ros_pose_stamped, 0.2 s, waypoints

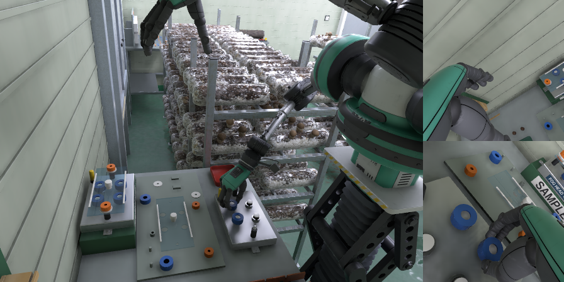R 324 -190 54, -1 2 -100, 93 37 0, 29, tips 12 24 124, 24 67 125, 6 70 125, -10 43 56, -22 42 51. L 533 -50 605, 0 0 -100, -100 0 0, 96, tips 15 12 123, 21 -106 124, 4 -106 125, -13 -107 122, -28 -104 102. Base. Camera 603 526 720, -22 -85 -48, -97 22 6
right_pose: {position: {x: 0.3240, y: -0.1896, z: 0.0538}, orientation: {x: -0.562, y: -0.827, z: -0.008, w: 0.009}}
right_gripper: {position: 0.0292}
right_thumb: {thumb_x: 0.0121, thumb_y: 0.0241, thumb_z: 0.1241}
right_index: {index_x: 0.0238, index_y: 0.0668, index_z: 0.1247}
right_middle: {middle_x: 0.0060, middle_y: 0.0699, middle_z: 0.1247}
right_ring: {ring_x: -0.0105, ring_y: 0.0429, ring_z: 0.0559}
right_little: {little_x: -0.0222, little_y: 0.0420, little_z: 0.0510}
left_pose: {position: {x: 0.5328, y: -0.0501, z: 0.6048}, orientation: {x: -0.707, y: 0.707, z: 0.001, w: 0.000}}
left_gripper: {position: 0.0960}
left_thumb: {thumb_x: 0.0150, thumb_y: 0.0120, thumb_z: 0.1231}
left_index: {index_x: 0.0211, index_y: -0.1057, index_z: 0.1242}
left_middle: {middle_x: 0.0039, middle_y: -0.1062, middle_z: 0.1253}
left_ring: {ring_x: -0.0126, ring_y: -0.1069, ring_z: 0.1215}
left_little: {little_x: -0.0281, little_y: -0.1044, little_z: 0.1022}
base: {forward: 0.0000, left: 0.0000, turn_left: 0.000}

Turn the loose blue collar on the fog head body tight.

right_pose: {position: {x: 0.3242, y: -0.1896, z: 0.0537}, orientation: {x: -0.566, y: -0.824, z: -0.008, w: 0.010}}
right_gripper: {position: 0.0161}
right_thumb: {thumb_x: 0.0121, thumb_y: 0.0232, thumb_z: 0.1241}
right_index: {index_x: 0.0238, index_y: 0.0678, index_z: 0.1247}
right_middle: {middle_x: 0.0070, middle_y: 0.0699, middle_z: 0.1247}
right_ring: {ring_x: -0.0107, ring_y: 0.0432, ring_z: 0.0556}
right_little: {little_x: -0.0215, little_y: 0.0414, little_z: 0.0506}
left_pose: {position: {x: 0.5331, y: -0.0502, z: 0.6047}, orientation: {x: -0.707, y: 0.707, z: 0.001, w: 0.000}}
base: {forward: -0.0001, left: 0.0000, turn_left: 0.000}
